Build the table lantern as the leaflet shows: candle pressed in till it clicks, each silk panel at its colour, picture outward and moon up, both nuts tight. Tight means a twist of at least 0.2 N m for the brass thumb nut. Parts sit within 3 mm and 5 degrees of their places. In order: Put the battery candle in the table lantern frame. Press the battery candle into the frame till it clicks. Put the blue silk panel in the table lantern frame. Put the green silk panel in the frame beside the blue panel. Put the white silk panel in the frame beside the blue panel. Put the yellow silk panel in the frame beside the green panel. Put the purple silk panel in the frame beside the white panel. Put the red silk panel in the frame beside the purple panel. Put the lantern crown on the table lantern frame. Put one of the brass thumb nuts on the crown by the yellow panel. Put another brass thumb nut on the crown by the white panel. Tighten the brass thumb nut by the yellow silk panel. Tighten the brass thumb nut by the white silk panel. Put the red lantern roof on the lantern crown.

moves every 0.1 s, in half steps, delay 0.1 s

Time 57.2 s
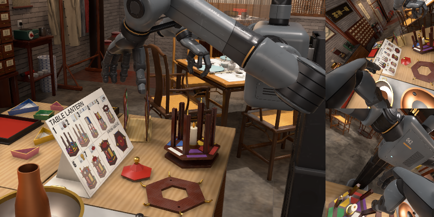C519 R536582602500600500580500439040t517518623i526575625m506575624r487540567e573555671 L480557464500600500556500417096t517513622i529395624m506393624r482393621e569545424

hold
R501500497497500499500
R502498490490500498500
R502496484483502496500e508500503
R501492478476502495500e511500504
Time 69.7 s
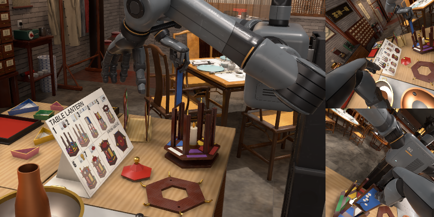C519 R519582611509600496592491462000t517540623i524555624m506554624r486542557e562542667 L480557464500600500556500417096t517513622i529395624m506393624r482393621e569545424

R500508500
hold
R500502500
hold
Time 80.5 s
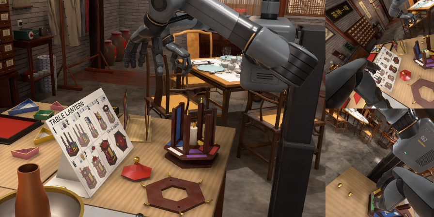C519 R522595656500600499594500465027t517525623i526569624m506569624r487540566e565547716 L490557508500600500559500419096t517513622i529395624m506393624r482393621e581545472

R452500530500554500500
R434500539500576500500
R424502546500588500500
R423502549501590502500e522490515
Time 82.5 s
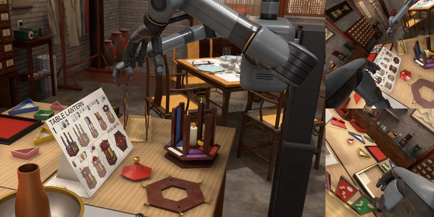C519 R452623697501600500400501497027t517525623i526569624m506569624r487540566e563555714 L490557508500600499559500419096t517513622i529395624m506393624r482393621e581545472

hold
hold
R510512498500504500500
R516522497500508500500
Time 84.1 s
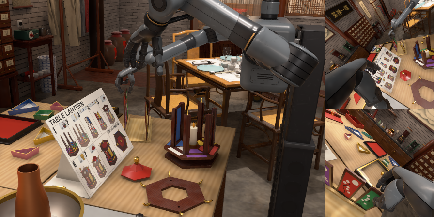C519 R456632697500600500400500502020t517528623i525566624m506565625r487540566e565559715 L490557508500600500559500419096t517513622i529395624m506393624r482393621e581545472

Rt500503500i500496500m500495500
Ri500496500m500495500
Rt500503500i500495500m500495500
Rt500503500i500495500m500495500
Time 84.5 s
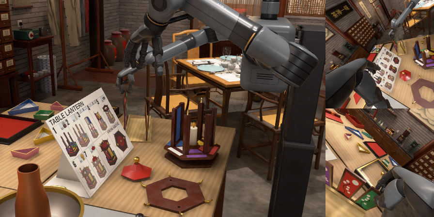C519 R456632697500600500400500502012t517531623i525561625m506559625r487540566e565559715 L490557508500600500559500419096t517513622i529395624m506393624r482393621e581545472

Ri500495500m500495500
Rt500503501i500495500m500495500
Rt500503501i500495500m500496500
Rt500504500i500495500
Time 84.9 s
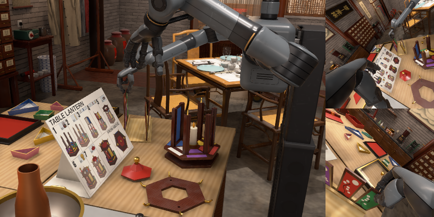C519 R456632697500600500400500502003t517534624i524555625m506553625r487540566e565559715 L490557508500600500559500419096t517513622i529395624m506393624r482393621e581545472

Rt501513495i500494497m500494496r500500499
Rt503527488i499488494m500487492r500500497
Rt505537480i499483490m500482488
Rt505535481i499483491r500500497
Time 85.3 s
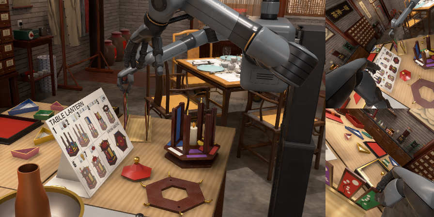C519 R456632697500600500400500502000t516537623i524552624m506552624r487540564e565559715 L490557508500600500559500419096t517513622i529395624m506393624r482393621e581545472

R501494502499502503500t506535481i499482491m500481489r500500497
R501478502r500500497
R501454502500500500500r500500497
R501416502500494500500e509452511
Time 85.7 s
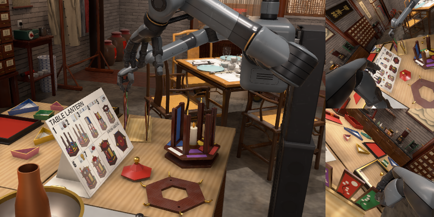C519 R456627697499600500400499502000t517538623i524553624m506552624r487540560e566557716 L490557508500600500559500419096t517513622i529395624m506393624r482393621e581545472

R500386500500486500500t506534482r500501497e509438511
R500368500500476500500
R500364500500466500500
R504362498500458500500r500501499
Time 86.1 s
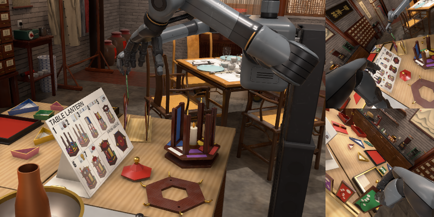C519 R456601697498600500401498486000t517538623i524553624m506552624r487541557e568544718 L490557508500600499559500419096t517513622i529395624m506393624r482393621e581544472

R509364492498456501500
R530382469498456501500
R556406448499458503500
R577442427498458501500e543472514
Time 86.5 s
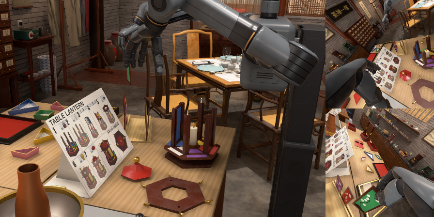C519 R462576691497600499411496455000t517538623i524553624m506552624r487542557e572537719 L489558508500600500559499419096t517513622i529395624m506393624r482393621e581544472

R590474415498456501500e548476514
R593494412498456501500
R591500413497456499500
R591502413497456499500
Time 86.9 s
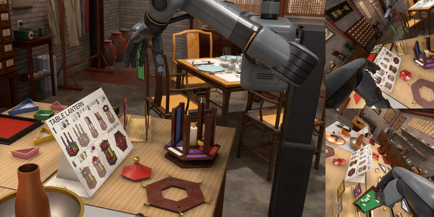C519 R481572673496600497429495430000t517538623i524553624m506552624r487542557e582533722 L490557508500600500559500419096t517513622i529395624m506393624r482393621e581545472

R592502410496456500500
R592500410496456500500
R594500409497456499500
R594500409497458499500e511488500
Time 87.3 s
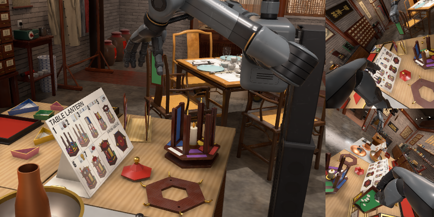C519 R501572654496600495455493411000t517538623i524553624m506552624r487542557e588532723 L490557508500600500559500419096t517513622i529395624m506393624r482393621e581545472

R593502412497458497500
R591500413497456497500
R590500411497456497500
R589500413496458500500
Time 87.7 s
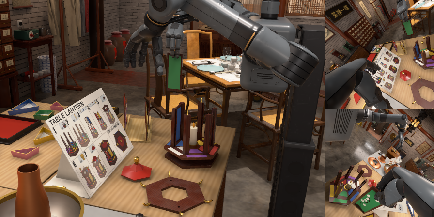C519 R520573635499600493485492401000t517538623i524553624m506552624r487542557e586531723 L490557508500600500559500419096t517513622i529395624m506393624r482393621e581545472

R584502418496460500500
R564506437497470499500e468504492
R543510458497480499500
R520514480497490499500
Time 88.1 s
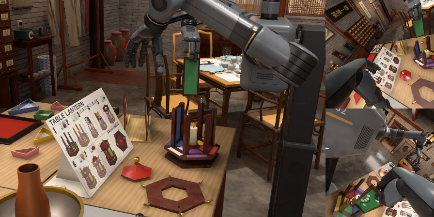C519 R534574621500600491508491401000t517538623i524553624m506552624r487542557e581532721 L490557508500600500559500419096t517513622i529395624m506393624r482393621e581545472

R507514495
hold
hold
R500500500
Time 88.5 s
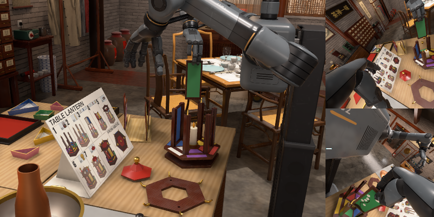C519 R535576620501600490509490401000t517538623i524553624m506552624r487542557e580533721 L490557508500600499559500419096t517513622i529395624m506393624r482393621e581545472

hold
hold
R500502500500496500500
R500504500500494500500
R498504501501492502500
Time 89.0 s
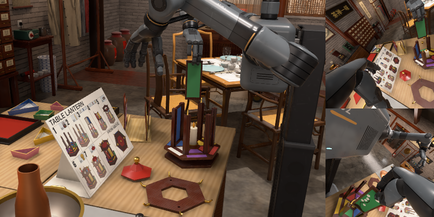C519 R535576620501600490511490401000t517538623i524553624m506552624r487542557e579534721 L490557508500600500559500419096t517513622i529395624m506393624r482393621e581545472

R496506502501490502500
R497508499501488502500
R500508500503490501500
R500508500
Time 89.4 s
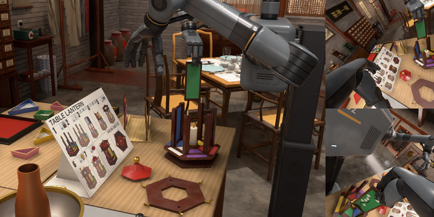C519 R535578620501600491518491402000t517538623i524553624m506552624r487542557e577535721 L490557508500600500559500419096t517513622i529395624m506393624r482393621e581545472

R500508500500498500500
R500510500
R500510500
R500510500
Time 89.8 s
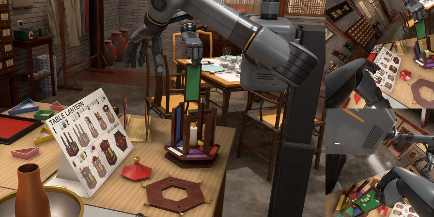C519 R535580620501600491520491402000t517538623i524553624m506552624r487542557e576537721 L490557508500600500559500419096t517513622i529395624m506393624r482393621e581545472

R500510500
R500508500
hold
R503502501
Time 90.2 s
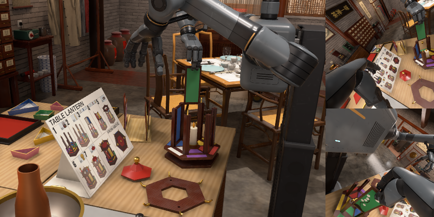C519 R535582620501600491520491402000t517538623i524553624m506552624r487542557e576537721 L490557508500600500559500419096t517513622i529395624m506393624r482393621e581545472

hold
R500500500
hold
R500502500
R500520500
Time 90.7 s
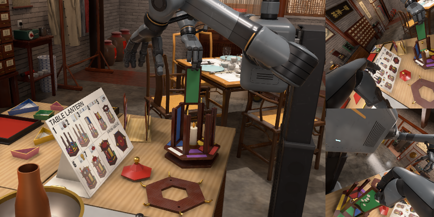C519 R535582620501600491520491402000t517538623i524553624m506552624r487542557e576537721 L490557508500600500559500419096t517513622i529395624m506393624r482393621e581545472

R500542500
R503564501e498518501
R502576499
R500582500
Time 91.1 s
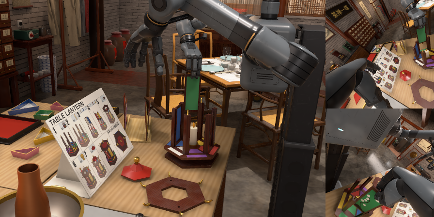C519 R535595620501600491520491402000t517538623i524553624m506552624r487542557e575542721 L490557508500600500559500419096t517513622i529395624m506393624r482393621e581545472

R500584500
R500582500
R502580499
R503568501
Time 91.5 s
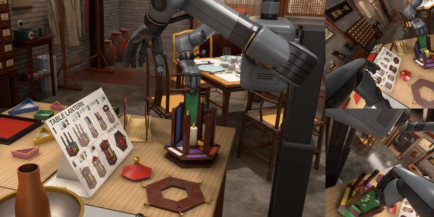C519 R535613620501600492520492402000t517538623i524553624m506552624r487542557e574551720 L490557508500600500559500419096t517513622i529395624m506393624r482393621e581545472

R502554499e497522497
R500536500e497514497
R500520500e497506497
hold
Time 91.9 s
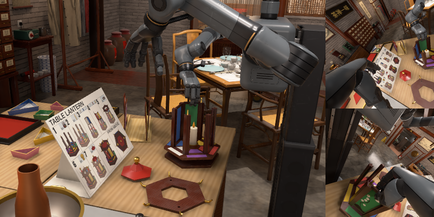C519 R535621620501600492520492402000t517538623i524553624m506551624r487542557e573554720 L490557508500600499559500419096t517513622i529395624m506393624r482393621e581545472

R500502500
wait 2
R500498500t503526488i499486494m500485491r500501500
R500496500t501509497i500495498m500495497r500501500
Rt500499500i500501500m500501500r500499500
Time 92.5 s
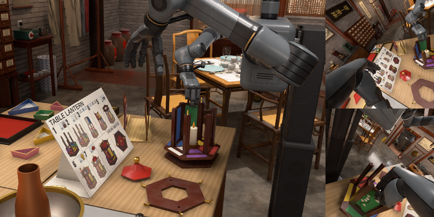C519 R535622621501600492520492402000t517537623i524553624m506552624r486543557e573554720 L490557508500600500559500419096t517513622i529395624m506393624r482393621e581545472

R500494500t500499500i500501500r500499500
R500484500t500499500i500502500m500502500
R501470502t500499500i500502500m500502500
R497464503500504500500t500495500i501506500m500507500r500500502
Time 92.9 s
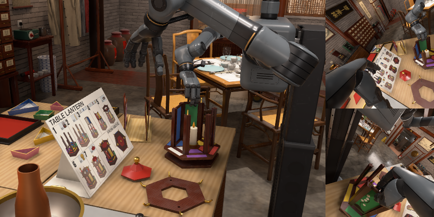C519 R534619621501600492520492402004t517535623i524556624m506554625r487542557e574553720 L490557508500600500559500419096t517513622i529395624m506393624r482393621e581545472

R489466509500512500500t500489500i501511500m500513500r500499505
R466480532502536499500i501511500m500513500r500499505
R441494556502560499500t500495500r500499506
R420500576504582498500r500499505
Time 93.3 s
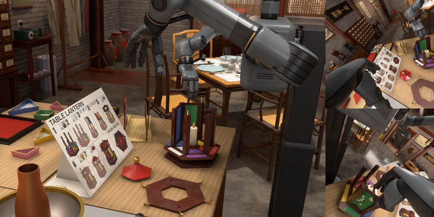C519 R529613625499600493501493400025t517525623i525567624m506567625r487541562e580548723 L490557508500600500559500419096t517513622i529395624m506393624r482393621e581545472

R407502588506596498500
R402500590504600498500r500500502
R400500591504602498500
R400502591503602497500
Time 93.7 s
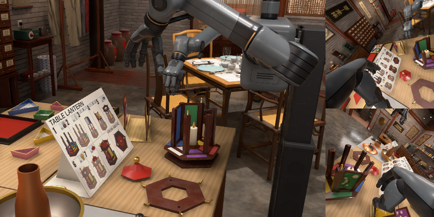C519 R509613644498600497437496423027t517525623i525569624m506569625r487540566e588546725 L490557508500600500559500419096t517513622i529395624m506393624r482393621e581545472

R400506591503600497500
R409522583503590497500e465542489
R425540568504576498500e461548486
R453546542503548501500e473544488
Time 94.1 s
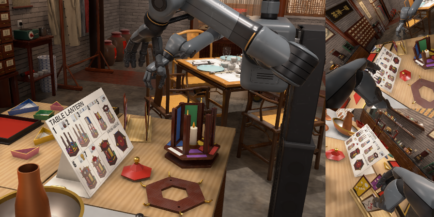C519 R490616662500600499402500481027t517525623i525569624m506569625r487540566e583555723 L490557508500600500559500419096t517513622i529395624m506393624r482393621e581545472

R479544518501522502500
R496528506
hold
R500500500
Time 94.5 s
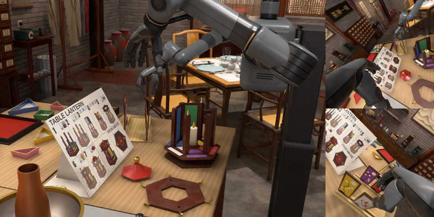C519 R485623666500600499400500497027t517525623i525569624m506569625r487540566e581559722 L490557508500600500559500419096t517513622i529395624m506393624r482393621e581545472

hold
hold
hold
R507514497500506500500
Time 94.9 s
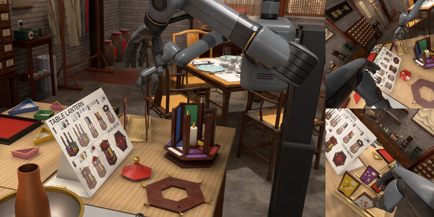C519 R485623666500600500400500497027t517525623i525569624m506569625r487540566e581559722 L490557508500600500559500419096t517513622i529395624m506393624r482393621e581545472

R512528493502510499500
R512538493502508499500
R507538497500506500500
R506534498
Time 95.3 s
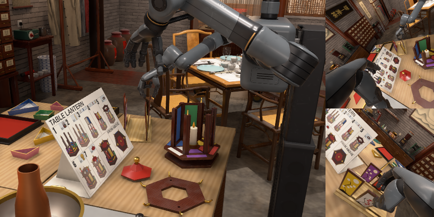C519 R487629665500600500400500502027t517525623i525569624m506569625r487540566e581564721 L490557508500600500559500419096t517513622i529395624m506393624r482393621e581545472

R502522499
R500510500
R500502500
hold
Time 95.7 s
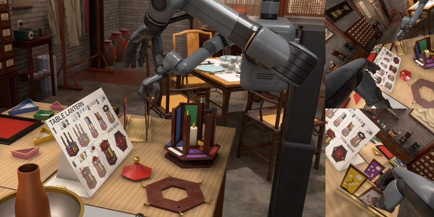C519 R487633665500600500400500503027t517525623i525569624m506569625r487540566e581566720 L490557508500600500559500419096t517513622i529395624m506393624r482393621e581545472

hold
Rt500504500i500496500m500495500
hold
Ri500496500m500495500
Rt500503500i500496500m500495500
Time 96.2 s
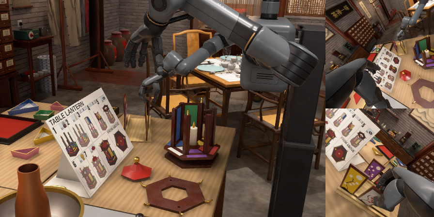C519 R487633665500600500400500503019t517528623i525565624m506564625r487540566e581566720 L490557508500600500559500419096t517513622i529395624m506393624r482393621e581545472

Ri500496500m500495500
Rt500503500i500496500m500495500
Rt500503500i500496500m500495500
Rt500503500i500496500m500495500
